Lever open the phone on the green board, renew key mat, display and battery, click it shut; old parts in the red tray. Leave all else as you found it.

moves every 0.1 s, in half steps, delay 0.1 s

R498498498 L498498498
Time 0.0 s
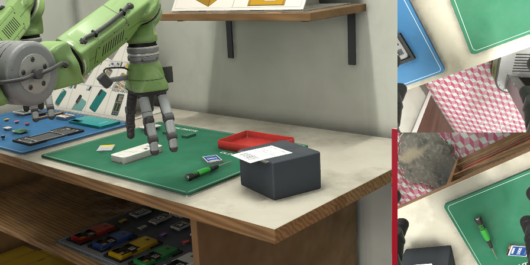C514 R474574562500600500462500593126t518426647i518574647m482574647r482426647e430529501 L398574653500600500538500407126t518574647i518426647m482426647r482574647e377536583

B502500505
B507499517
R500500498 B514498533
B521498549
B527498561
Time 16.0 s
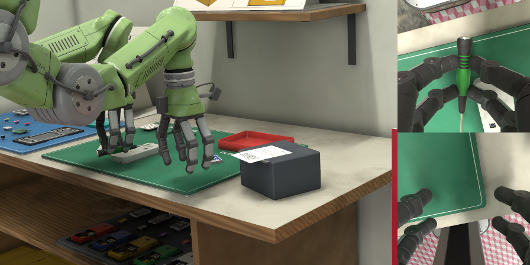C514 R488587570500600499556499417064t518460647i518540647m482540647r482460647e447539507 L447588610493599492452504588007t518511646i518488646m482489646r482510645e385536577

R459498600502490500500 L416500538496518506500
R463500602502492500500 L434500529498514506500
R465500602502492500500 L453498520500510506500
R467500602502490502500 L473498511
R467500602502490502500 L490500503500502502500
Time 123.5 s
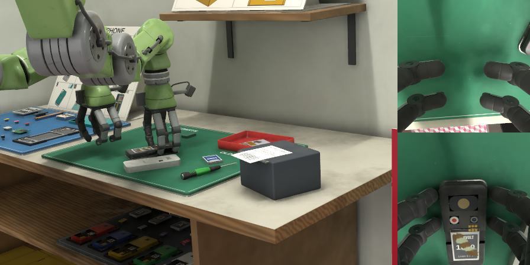C514 R473595634500600500535500406053t518466646i518534646m482534647r482466646e455534558 L437594641500600500561500421035t518526631i518475630m482475630r482525631e385539583

R459484482500498500500
R465494482
hold
R496500496500500502500
hold
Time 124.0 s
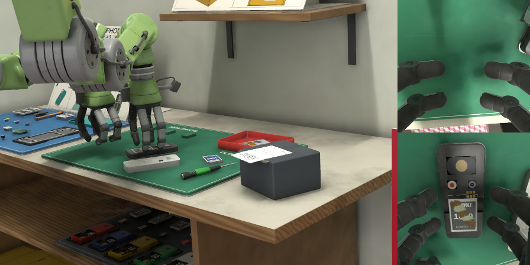C514 R466593631501600500536500407053t518466646i518534646m482534647r482466646e452536555 L436593640500600500561500421035t518526631i518475630m482475630r482525631e385539583

hold
Rt500505500i500495500m500494500r500505500
Rt500511500i500489500m500489500r500511500
Rt500511500i500488500m500488500r500512500
R500498498t500511500i500488500m500488500r500511500
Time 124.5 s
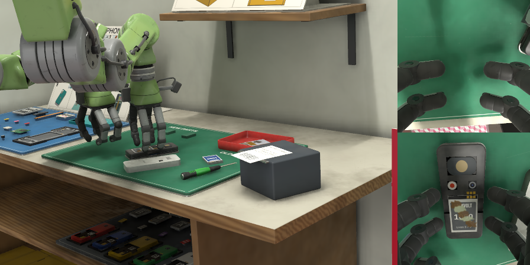C514 R466593631500600500536500407044t518471646i518530646m482530647r482470646e453536555 L437594641500600500561500421035t518526631i518475630m482475630r482525631e385539583

Rt500504499i500494499m500493498r500506499
Rt500516494i500477491m500476490r500523491
Rt500502500i500498500m500498500r500503500
Rt500509497i500486495m500486495r500513495
Rt500494503i500508504m500510504r500491504
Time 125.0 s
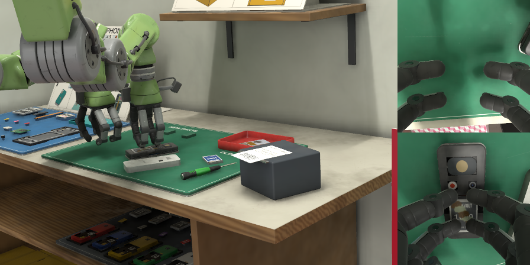C514 R466593631500600500536500407006t518488643i518510642m482508642r482491642e453536556 L437594641500600500561500421035t518526631i518475630m482475630r482525631e385539583

Ri500507503m500508503r500493503
R500502498
R500506498
R500510498
R500512496r500499501
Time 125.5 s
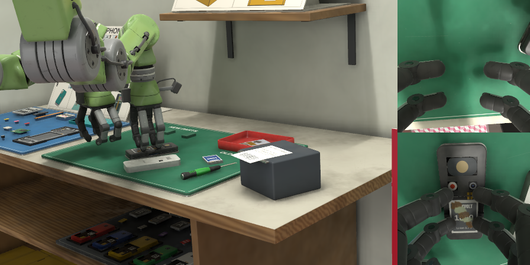C514 R466593632500600500536500407020t518482646i518517646m482517646r482483646e453536556 L437593641500600500561500421035t518526631i518475630m482475630r482525631e385539583

R500518496r500498501
R500522496t500503499i500495499m500496499r500504499
R500528496t500508497i500487496m500488496r500511496
R500532496t500513495i500479492m500480493r500519493
R500532496t500513495i500477491m500481492r500518492
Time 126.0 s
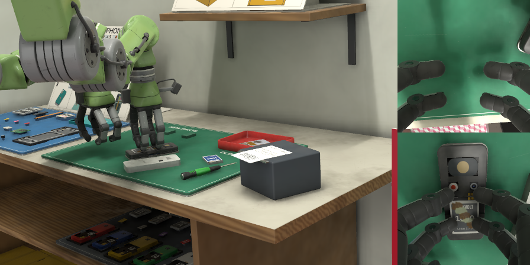C514 R466594632500600500536500407017t518485645i518517645m482514644r482487644e453536556 L436593640500600500561500421035t518526631i518475630m482475630r482525631e385539584

Rt500509497i500481494m500492497r500508497
Rt500506498i500486496m500498499r500502499
Rt500503499i500490498m500502501r500498501
R500530496t500501500i500492499m500504502r500496502
R500516494t500498501i500494500m500506502r500494502
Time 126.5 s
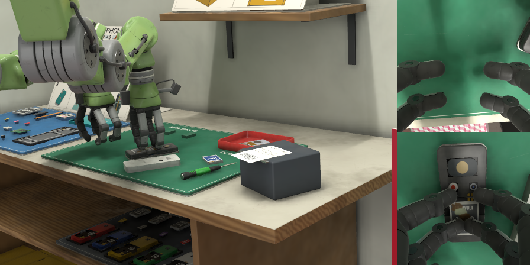C514 R466594632501600501535501406016t518486644i518518644m482507642r482493642e452537556 L436593640500600500561500421035t518526631i518475630m482475630r482525631e385539584

R500490492t500488502i500505502m500516504r500484504
R507474472t500478503i500519503m500527504r500473504
R517468441t500477501i500524501m500527502r500472502
R523480411i500518500 L513496491500504498500
R527490399 L539496482502510496500
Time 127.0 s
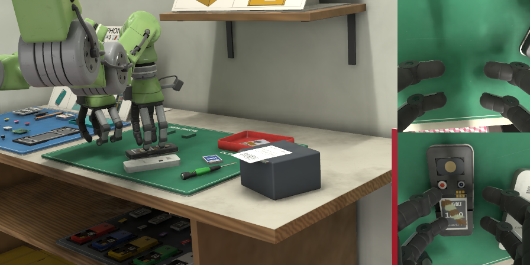C514 R468591627500600500536500407049t518466647i518531647m482531647r482469647e453538551 L437594641500600500561500421035t518526631i518475630m482475630r482525631e385539584

R531496398r500497500 L569500480504516494500
R531500400 L591502479506522492500e537498512
R531502404 L599504477505526490500
R531502404 L599504475505526490500
R529502401 L585506478505522490500
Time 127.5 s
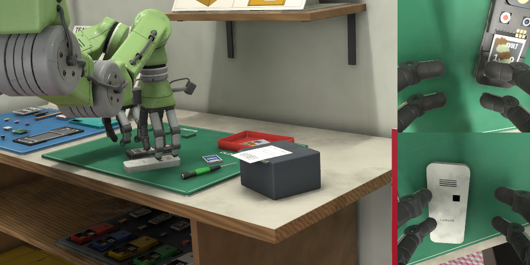C514 R476589601500600501536501407064t518460646i518540646m482540646r482460647e452543529 L455594636505600503548500412035t518526631i518475630m482475630r482525631e393538586

R527498399 L567506482504516492500
R527498403 L541506488502510494500
R524500415 L516502493
R520502431 L502500498
R515500449
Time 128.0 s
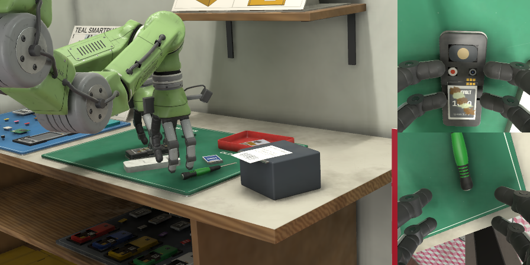C514 R484589575500600501536501407064t518460646i518540646m482540646r482460647e447544508 L470596633510599504536500407035t518526631i518475630m482475630r482525631e400539588

R510500468
R503500486
hold
hold
L498504500
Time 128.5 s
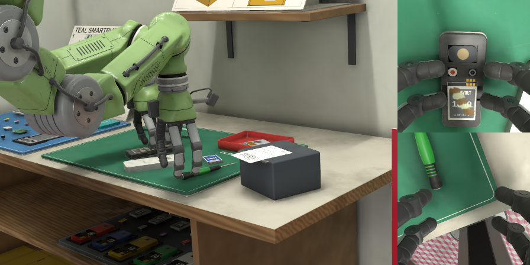C514 R486590570500600500536500407064t518460646i518540646m482540646r482460647e446544505 L470596633510599504536500407035t518526631i518475630m482475630r482525631e400539588

L498510500
L498510500
L498508500
hold
hold
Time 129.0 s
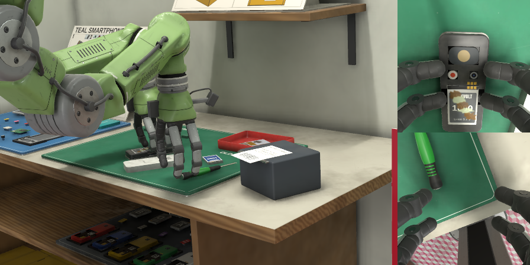C514 R486590570500600500536500407064t518460646i518540646m482540646r482460647e446544506 L470598633510599504536500407035t518526631i518475630m482475630r482525631e400540588

hold
Lt500494500i500505500m500505500r500494500
Lt500488500i500511500m500511500r500489500
Lt500494500i500506500m500506500r500494500
Lt500500498i500503498m500504497r500496497
Lm500504497
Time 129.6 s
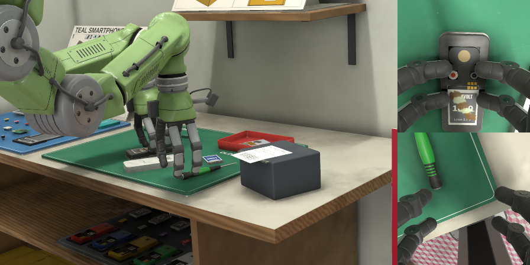C514 R486590569500600500536500407064t518460646i518540646m482540646r482460647e446544506 L470597633511599504536500407019t518517631i518482631m482478632r482521632e400540588

Lt500502499m500504497r500496497
hold
Li500501500m500505498r500495498
Lt500499499i500501499m500506497r500494497
Li500502499m500507497r500493497
Lt500498500i500503499r500492497
Lt500498500i500503499m500508497r500491497
L498502500498500506500i500503499m500509496r500491496
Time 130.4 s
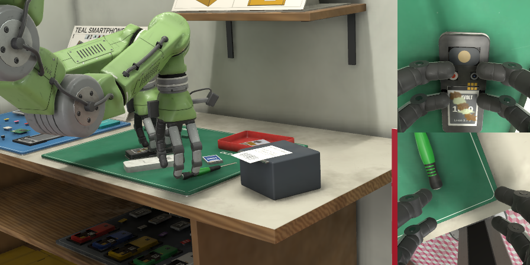C514 R486590570500600500536500407064t518460646i518540646m482540646r482460647e446544506 L470598633510599504536500407018t518518629i518484628m482478630r482522630e400540588

L498502500495500512500t500498499i500503499m500510496r500490496
L500502500495500516500t500498499i500503499m500511495r500489495
L500502498495500516500t500498499i500503499m500512495r500488495
L498504498493500516500t500498499i500502498m500513494r500487494
L498504498493500516500i500502498r500486493
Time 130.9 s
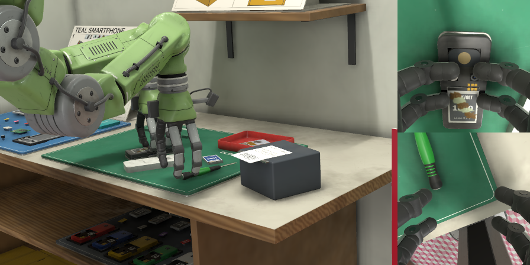C514 R486590570500600500536500407064t518460646i518540646m482540646r482460647e446544506 L470599633497600499537500407011t518515627i518489626m482478630r482522630e407536592

L498504500495500514500t500498499i500502498m500514493
L498504498495500514500i500502499m500515493r500485492
L498506500495498514500i500502499m500516492r500484492
L496506500495500514500t500500501i500502499
L496508500495500514500t500499502i500502500m500518491r500483491
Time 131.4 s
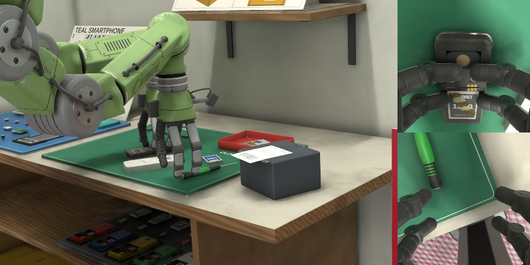C514 R486590569500600500536500407064t518460646i518540646m482540646r482460647e446544506 L470599633487599495537500407006t518513624i518491624m482478630r482521630e413532595

L496508500495500514500t500499502i500502500m500518490r500482490
L496508500495498514500i500502500m500519489r500482489
L494510500495498514500t500499502i500502500m500520489r500481489
L494512500495500514500t500498502i500502500m500521488r500480488
L494512500495500514500
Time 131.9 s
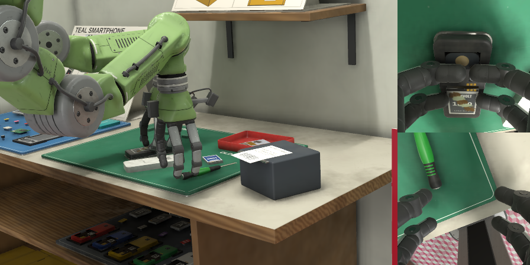C514 R486590569500600500536500407064t518460646i518540646m482540646r482460647e446544506 L470598633477597491537500407002t518512623i518494622m482477631r482521630e418528598

L494512502495500516500i500502500m500523487r500479487e527494515
L494512502495498516500e527496515
L492508502t500497502i500503499m500524485r500478486e518500509
L492506502e508502504
L492502502i500503499m500526484r500476485e502504502
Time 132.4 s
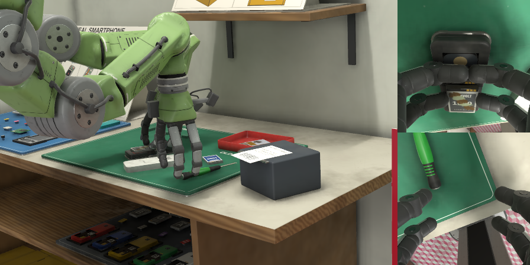C514 R486590569500600500536500407064t518460646i518540646m482540646r482460647e446545506 L470598632470595488537500407000t518510622i518496622m482477631r482521630e424526601

L492496502e502506502
L494492502t500497501i500504498m500527483r500475484e502500502
L496486500500500502500t500497500i500505497e502494502
Lt500497499i500505496r500475483e504492502
L498494498
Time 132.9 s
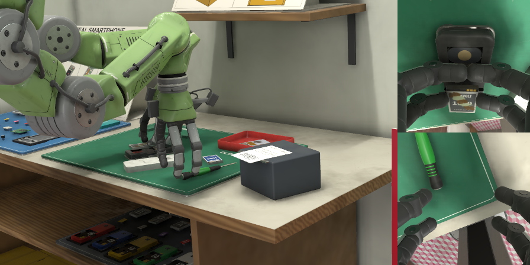C514 R486590570500600500536500407064t518460646i518540646m482540646r482460647e446544506 L469596633468594488537500407000t518509624i518496623m482477631r482521630e423526601

hold
Lt500498499i500505496r500476484
Lt500502501i500500499m500521488r500481488
Lt500505503i500494502m500515492r500486493
Lt500509505i500489505m500509496r500493497
Lt500510504i500486506m500504498r500498498
Lt500500499i500499500m500515493r500487493
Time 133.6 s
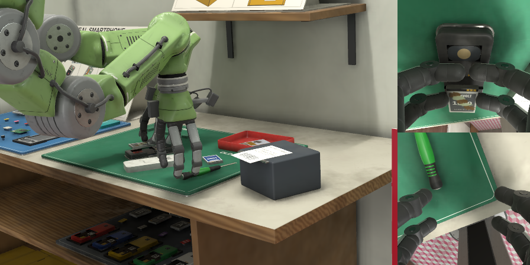C514 R486590570500600500536500407064t518460646i518540646m482540646r482460647e446544506 L469596633468594488537500407007t518514627i518491625m482477631r482521630e424526601

Lt500490494i500514491m500524486r500477486
Lt500487493i500519488m500527483r500474484
Lt500492496i500512492r500474483
Lt500498500i500504499m500526484r500475484
Lt500501502i500499502m500520489r500480489
Lt500505503i500494504m500515493r500486493
Lt500508504i500489505m500508496r500492496
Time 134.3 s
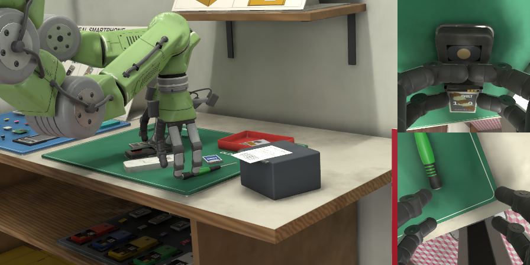C514 R486590570500600500536500407064t518460646i518540646m482540646r482460647e446544506 L469596633468594488537500407000t518510625i518496623m482478630r482521630e423526601

Lt500502501i500497501m500515492r500485492
Lt500493495i500509493m500525485r500476485
Lt500490493i500514490m500526483r500474483
Lt500493496i500510494
Lt500498500i500504499m500525485r500475485
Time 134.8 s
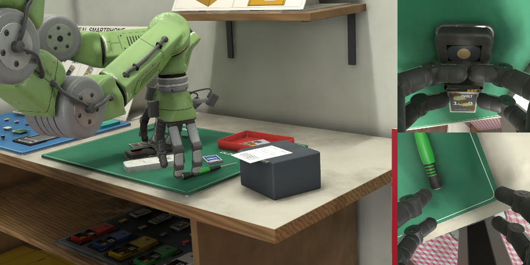C514 R486590570500600500536500407064t518460646i518540646m482540646r482460647e446544506 L469596633468594488537500407000t518509624i518496621m482478630r482522630e423526601

Lt500502502i500499502m500520489r500480489
Lt500505503i500493504m500514493r500486493
Lt500509504i500488506m500508497r500493497
Lt500502501i500496502m500515493r500486493
Lt500493496i500510494m500524486r500476486
Lt500489493i500515489m500526483r500474483
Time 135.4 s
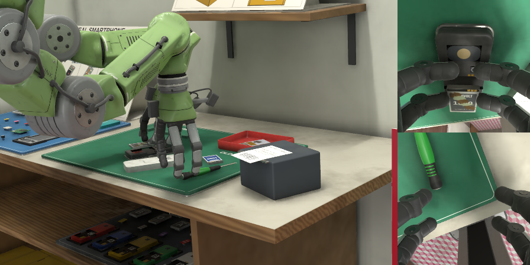C514 R486590570500600500536500407064t518460646i518540646m482540646r482460647e446544506 L469596633468594488537500407011t518515627i518489626m482478630r482521630e423526601

Lt500493496i500511492
Lt500498500i500504499m500525485r500475485
Lt500502502i500499502m500520489r500481489
Lt500505503i500494504m500514493r500486493
Lt500509504i500488505m500508497r500493497
Lt500502501i500496501m500515492r500486493
Lt500493495i500509493m500524485r500476485
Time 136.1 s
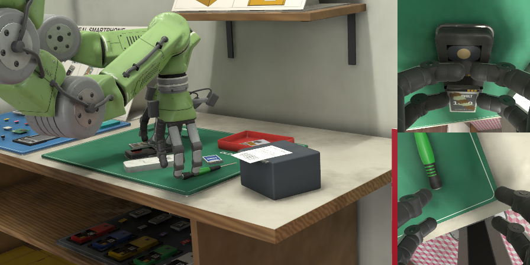C514 R486590570500600500536500407064t518460646i518540646m482540646r482460647e446544506 L469596633468594488537500407008t518514627i518491626m482478630r482521630e423526601

Lt500489493i500515490m500526483r500474483
L498492498t500495497i500508495m500523486r500477486
L498478498t500501502i500499502m500520489r500480489
L498470498t500505504i500494505m500514493r500486493
Lt500508505i500489506m500508496r500492497
